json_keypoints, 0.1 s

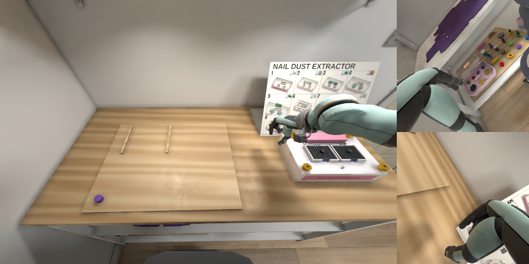R 505 -273 909, -2 -1 -100, 95 32 -2, 22, tips 13 15 105, 13 63 105, 5 36 62. L 70 331 469, 0 0 -100, -100 0 0, 81, tips 13 10 103, 18 -89 104, 3 -89 105. Base. Head 0 38. Camera 173 -1 1313, 66 0 -75, 0 -100 0
{"right": {"points": [508.2, -271.6, 1029.4, 485.3, -279.3, 909.9, 525.3, -265.7, 908.9], "thumb": [12.7, 14.8, 104.6], "index": [13.0, 63.2, 105.2], "middle": [4.8, 36.1, 62.4]}, "left": {"points": [70.5, 330.8, 589.1, 19.8, 331.1, 469.3, 120.4, 331.1, 469.0], "thumb": [12.7, 10.3, 103.3], "index": [17.8, -89.0, 104.3], "middle": [3.4, -89.5, 105.3]}, "base": [0.0, 0.0, 0.000], "head": [0.000, 0.662]}

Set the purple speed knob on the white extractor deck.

{"right": {"points": [509.3, -219.6, 1024.8, 491.8, -226.3, 905.1, 520.8, -213.2, 904.4], "thumb": [12.7, 15.8, 104.6], "index": [13.0, 62.2, 105.2], "middle": [4.7, 37.1, 62.4]}, "left": {"points": [70.6, 330.7, 589.1, 19.8, 331.1, 469.3, 120.4, 331.1, 468.9]}, "base": [0.2, 0.0, 0.001]}
